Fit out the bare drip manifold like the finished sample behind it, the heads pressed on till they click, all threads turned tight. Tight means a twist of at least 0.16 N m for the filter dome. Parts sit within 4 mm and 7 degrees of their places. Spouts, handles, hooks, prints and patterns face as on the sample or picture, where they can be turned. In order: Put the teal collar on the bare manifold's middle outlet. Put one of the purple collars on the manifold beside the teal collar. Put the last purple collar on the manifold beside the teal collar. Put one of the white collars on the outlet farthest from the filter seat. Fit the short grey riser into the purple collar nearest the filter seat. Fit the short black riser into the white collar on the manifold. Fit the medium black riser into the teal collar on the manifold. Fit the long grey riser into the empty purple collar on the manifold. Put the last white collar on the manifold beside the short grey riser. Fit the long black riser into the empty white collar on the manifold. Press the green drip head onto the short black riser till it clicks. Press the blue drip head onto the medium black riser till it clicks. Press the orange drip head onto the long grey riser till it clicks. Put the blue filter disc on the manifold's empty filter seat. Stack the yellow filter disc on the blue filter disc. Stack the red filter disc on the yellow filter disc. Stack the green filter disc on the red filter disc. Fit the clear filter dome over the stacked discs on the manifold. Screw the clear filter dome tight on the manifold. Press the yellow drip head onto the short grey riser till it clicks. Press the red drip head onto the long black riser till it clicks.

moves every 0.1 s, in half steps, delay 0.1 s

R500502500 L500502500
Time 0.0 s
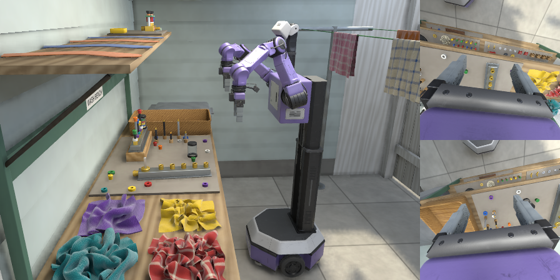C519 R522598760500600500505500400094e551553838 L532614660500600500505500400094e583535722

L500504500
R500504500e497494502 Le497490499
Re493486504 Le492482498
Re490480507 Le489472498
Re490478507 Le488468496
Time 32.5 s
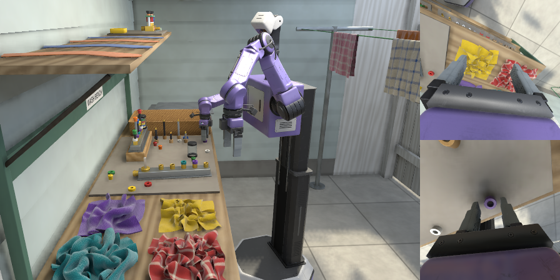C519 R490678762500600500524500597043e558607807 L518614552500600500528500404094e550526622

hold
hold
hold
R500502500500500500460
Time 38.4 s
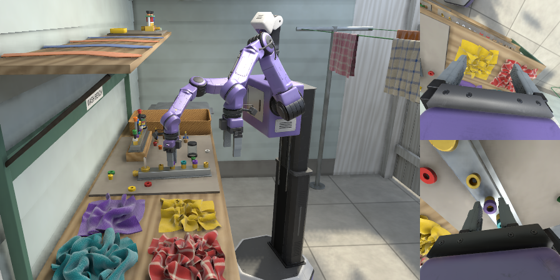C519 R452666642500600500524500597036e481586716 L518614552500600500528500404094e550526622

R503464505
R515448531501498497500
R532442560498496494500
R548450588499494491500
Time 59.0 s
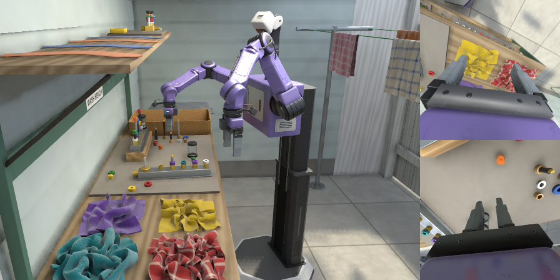C519 R441648725499600500507500600028e497573784 L518614552500600500528500404094e550526622

R486518621
R485520620
R488522613
R487526604502500499500
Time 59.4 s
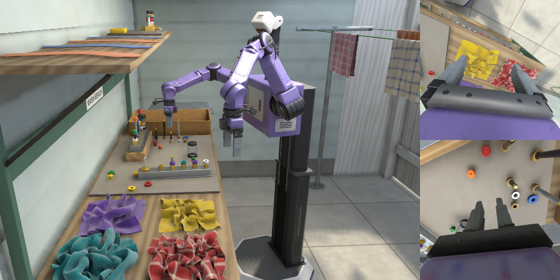C519 R438651747500600500507500600028e506578793 L518614552500600500528500404094e550526622

R491526578
R494524552
R497516524
hold
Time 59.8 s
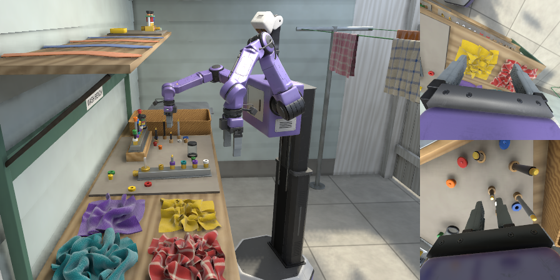C519 R436655759500600500507500600028e509580796 L518614552500600500528500404094e550526622

hold
R500502500
hold
R500504500
R503514501
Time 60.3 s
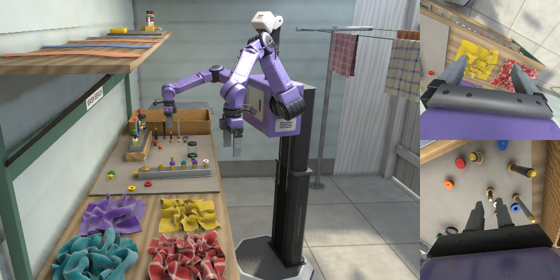C519 R436655759500600500507500600028e509580796 L518614552500600500528500404094e550526622

R504528499
R506544501
R504554499498500501500
R504554499
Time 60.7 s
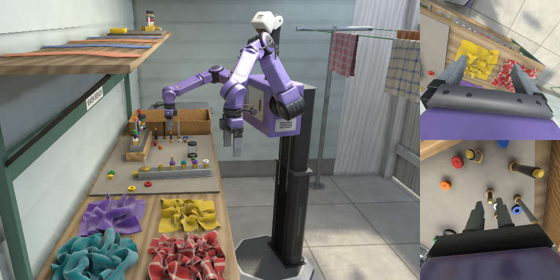C519 R437662759500600500507500600028e508582796 L518614552500600500528500404094e550526622

R502550499
R500540500
R500534500
hold
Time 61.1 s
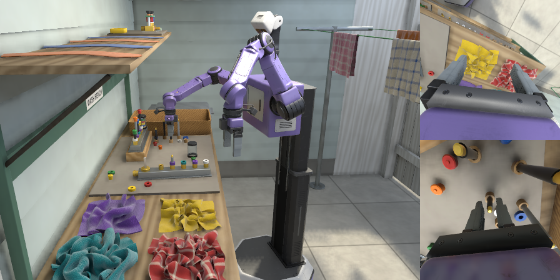C519 R437670759500600500507500600028e506583795 L518614552500600500528500404094e550526622

R500510500
hold
hold
hold
R500502500500500500472
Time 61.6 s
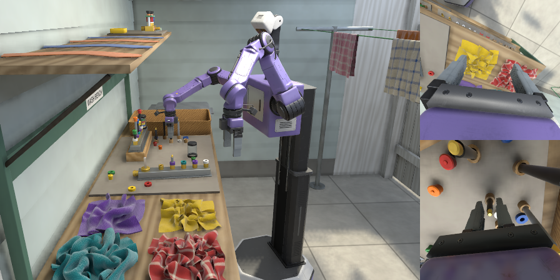C519 R437671759500600499507501600028e506583794 L518614552500600500528500404094e550526622

hold
hold
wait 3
R500484500
R502464499
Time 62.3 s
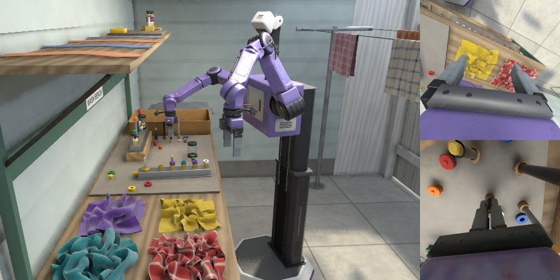C519 R437671759500600499507501600011e506583795 L518614552500600500528500404094e550526622

R507436486
R517420465
R532422436
R543438412
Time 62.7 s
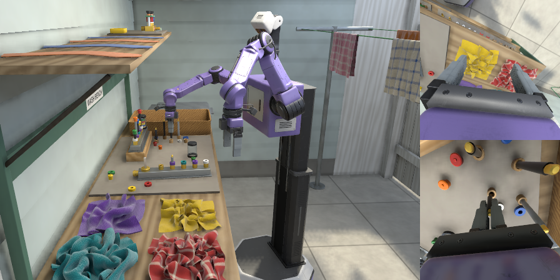C519 R439659755499600499508501600011e510581797 L518614552500600500528500404094e550526622

R551456395
R553468388
R557476386
R557480386
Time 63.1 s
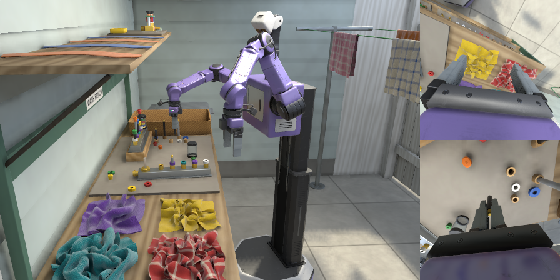C519 R449650736500600500507500600011e506577794 L518614552500600500528500404094e550526622

R557484386
R558486385
R557490383
R559492382
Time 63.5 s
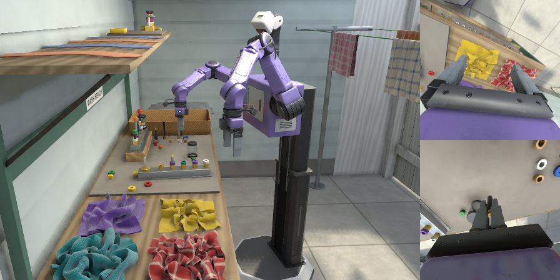C519 R460646715500600500507500600011e499571785 L518614552500600500528500404094e550526622

R557494383e450482428
R557494383e450486420
R557496383
R559498382
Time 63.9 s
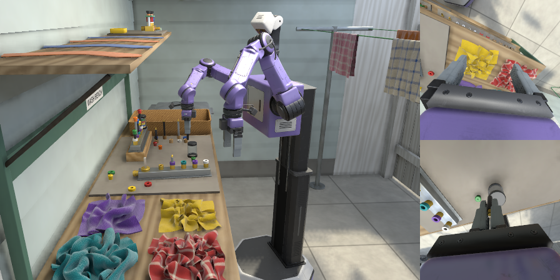C519 R470645694500600500507500600011e489567770 L518614552500600500528500404094e550526622

R558502381
R558504381
R556506382
R557508383
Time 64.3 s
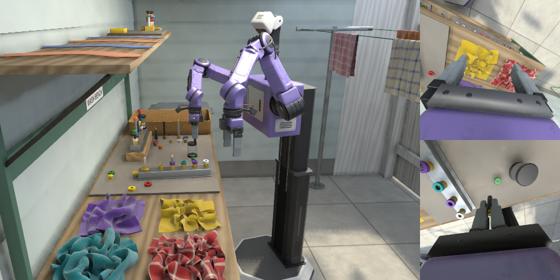C519 R481645673500600500507500600011e483566750 L518614552500600500528500404094e550526622

R555510387
R551514395
R540518419
R526520445
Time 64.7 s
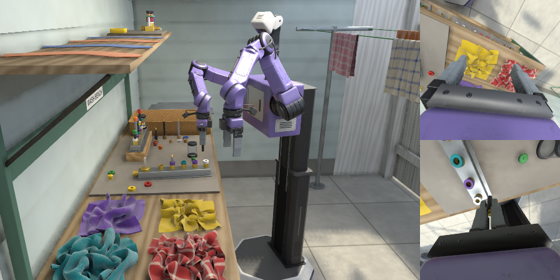C519 R491646653500600500507500600011e481567731 L518614552500600500528500404094e550526622

R513514472
R504508488
hold
hold
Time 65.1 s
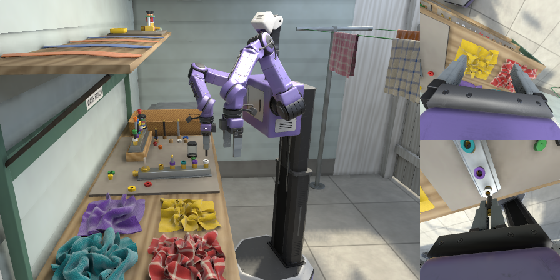C519 R494648647500600500507500600011e481569727 L518614552500600500528500404094e550526622

hold
R498514497502500499500
R493524493501500497500
R494530494
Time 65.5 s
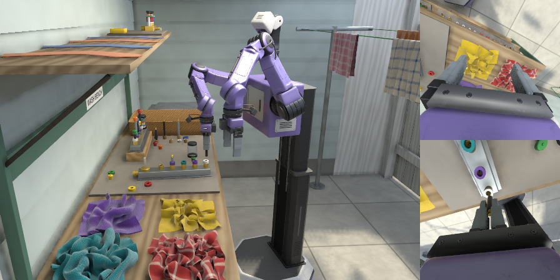C519 R493649647500600500507500600011e481570726 L518614552500600500528500404094e550526622

R495528496
R500528500500500500500
R502528499
R500532500
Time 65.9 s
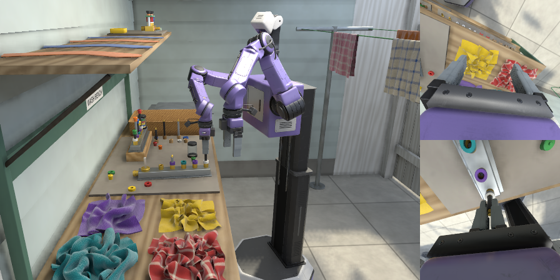C519 R493654646502600500507500600011e480573725 L518614552500600500528500404094e550526622

R500534500
R500536500
R500538500
R500542500
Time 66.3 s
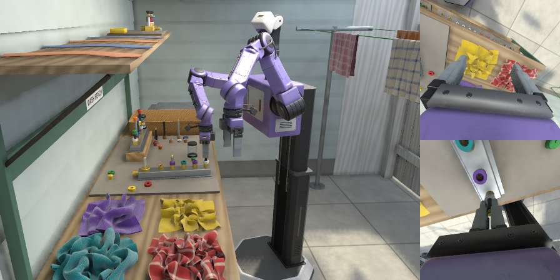C519 R493659646501600500508500600011e480576724 L518614552500600500528500404094e550526622

R500540500
R500530500
hold
hold
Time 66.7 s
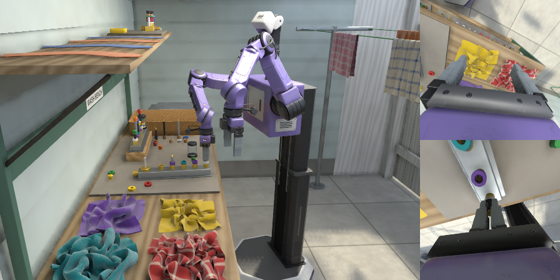C519 R493662646501600500508500600011e480577723 L519614552500600500528500404094e550526622

hold
R498514501
R498504501
R498502501
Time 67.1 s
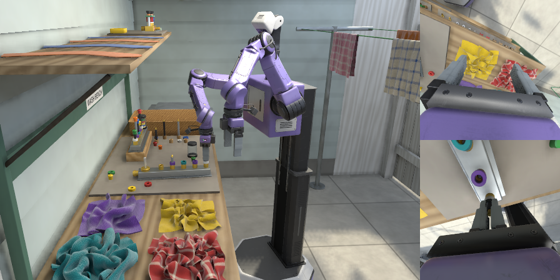C519 R493662646501600500508500600011e480577724 L518614552500600500528500404094e550526622

R498502501502500499510
hold
hold
hold
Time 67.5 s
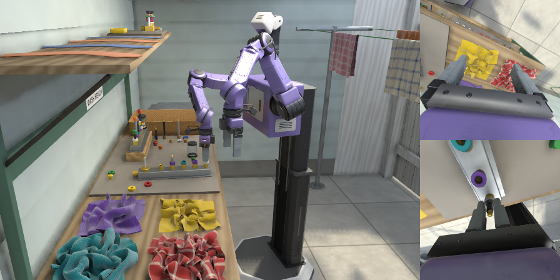C519 R493662646502600500508499600021e480577723 L518614552500600500528500404094e550526622

R502498499
R500484500
R498466501499500503500
R490442514499502503500
R479430530500504500500
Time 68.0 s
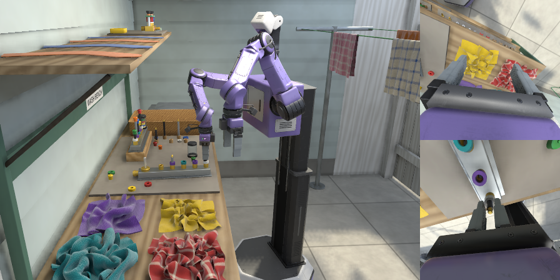C519 R493658647501600500508500600021e480573725 L518614552500600500528500404094e550526622

R460440560500506500500
R443460585500508500500
R433478602500508500500
R429484604502510499507
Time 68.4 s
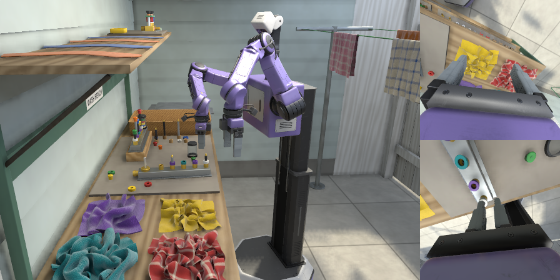C519 R485647658500600500512500599021e481568741 L518614552500600500528500404094e550526622

R429490604502510499500
R428492602502510499500
R429496604502508499500
R428496605501508502500
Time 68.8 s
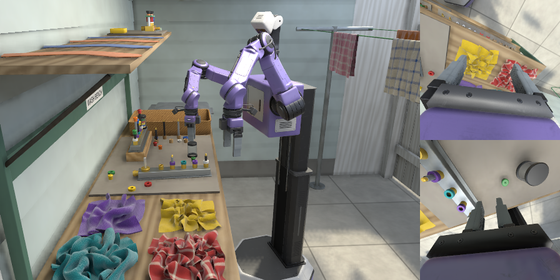C519 R471645677501600500518500598028e484567759 L518614552500600500528500404094e550526622

R429498607501510502500
R427498608501510502500
R428500605503510501500
R428502605503510501500
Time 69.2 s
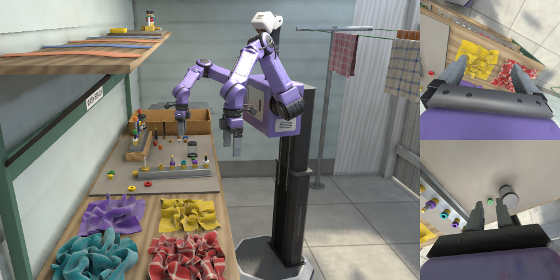C519 R458644697500600499524501597028e490569773 L518614552500600500528500404094e550526622

R427502603503510501500
R426502606500510500500
R428504605500508500500
R428504605501508502500
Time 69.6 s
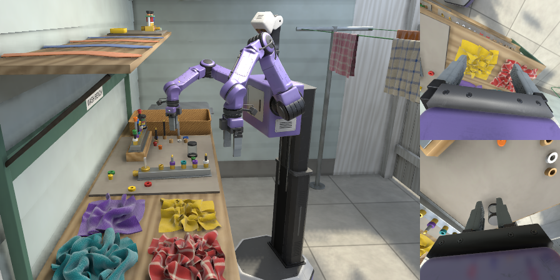C519 R444644716501600499530500595028e495571781 L518614552500600500528500404094e550526622

R428506605503510501500
R428506605503510501500
R429508604501510502500
R429510604501510502500
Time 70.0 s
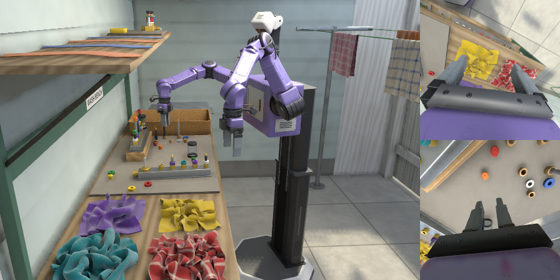C519 R431644735501600500535500594028e497573784 L518614552500600500528500404094e550526622

R432514600501510502500
R436516592501508502500
R451518568501506502500
R468518545
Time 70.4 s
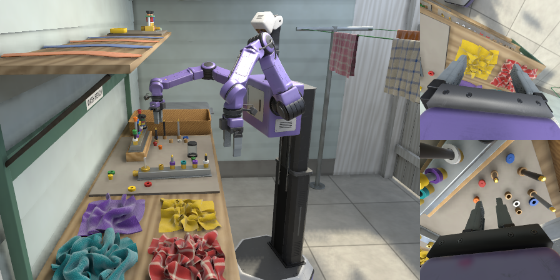C519 R418646753500600500541500591028e495575782 L518614552500600500528500404094e550526622

R483514521
hold
hold
hold
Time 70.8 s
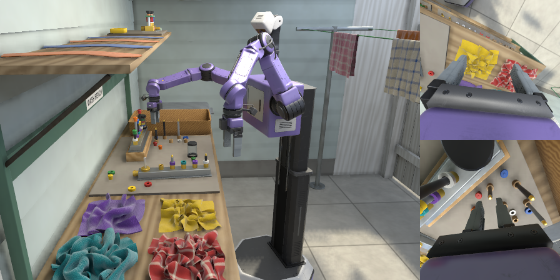C519 R415648758500600500541500591028e494576781 L518614552500600500528500404094e550526622

R500514500
R498528501
R497546502
R497554502
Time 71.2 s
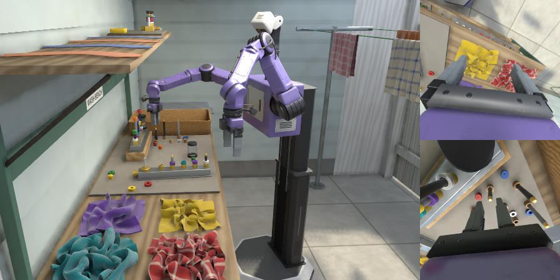C519 R415652758500600500542500591028e493578780 L518614552500600500528500404094e550526622

R498556501
R498550501500500500500
R500540500
R501532502
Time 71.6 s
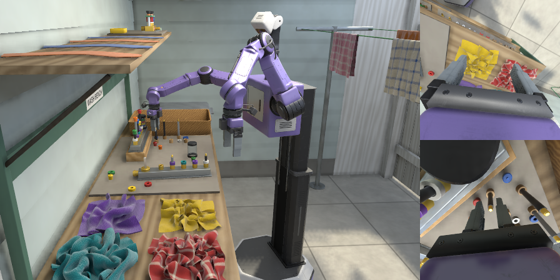C519 R414662758500600500542500591028e491581779 L518614552500600500528500404094e550526622

R500520500
R500510500
hold
hold
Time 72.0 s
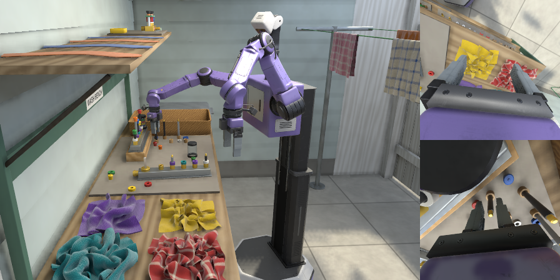C519 R414664758500600500541500591028e491582779 L518614552500600500528500404094e550526622

hold
R500502500500500500472
hold
hold
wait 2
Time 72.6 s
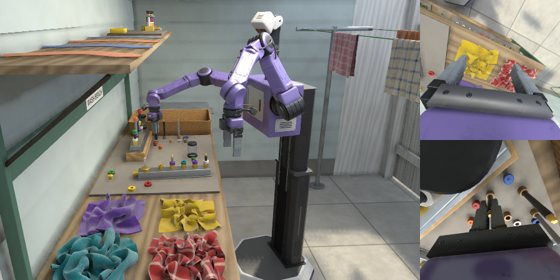C519 R414664758500600500541500591011e491582779 L518614552500600500528500404094e550526622

hold
R500484500
R502462496
R508434483
R515420464
R528424434
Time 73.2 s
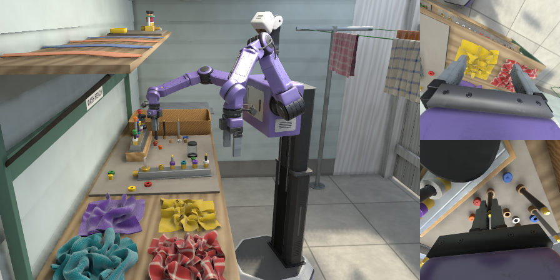C519 R415656756500600500542500591011e493578780 L518614552500600500528500404094e550526622

R539438410
R547456393
R547466385
R548476384
